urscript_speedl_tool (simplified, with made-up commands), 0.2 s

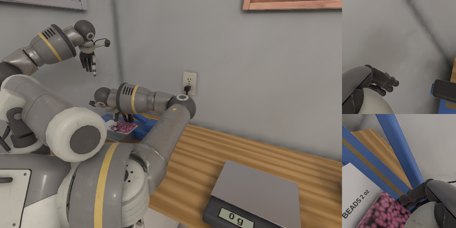R -223 418 750, 1 100 1, 40 -1 92, 76, tips 13 -8 104, 17 81 107, 3 80 105, -11 79 102, -24 79 90. L -355 191 840, 0 100 0, 44 0 -90, 81, tips 13 10 103, 18 -89 104, 3 -89 105, -11 -90 102, -24 -88 86. Camera 1331, 1 43 90, 100 -2 0

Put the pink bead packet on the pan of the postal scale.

right: speedl(in_tool([-0.233, 0.023, -0.008, 0.00, 0.00, 0.00]), a=5)
right: rq_move(62)
right: set_thumb([0.000, 0.000, 0.000])
right: set_index([0.000, 0.000, 0.000])
right: set_middle([0.000, 0.000, 0.000])
right: set_ring([0.000, 0.000, 0.000])
right: set_little([0.000, 0.000, 0.000])
left: speedl(in_tool([0.001, 0.000, 0.000, 0.00, 0.00, 0.00]), a=5)
left: rq_move(0)
left: set_thumb([0.000, 0.000, 0.000])
left: set_index([0.000, 0.000, 0.000])
left: set_middle([0.000, 0.000, 0.000])
left: set_ring([0.000, 0.000, 0.000])
left: set_little([0.000, 0.000, 0.000])
